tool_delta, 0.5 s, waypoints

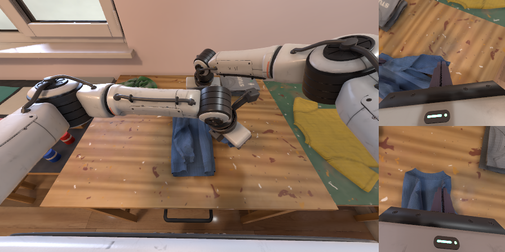R 53 448 513, 0 94 34, 100 0 -1, 4. L 154 403 274, 41 86 29, 59 -1 -81, 2. Base. Camera 1304, 0 77 63, 100 0 0

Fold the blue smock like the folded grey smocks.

R500500500500500500497 L448476460492499514498 B500500500
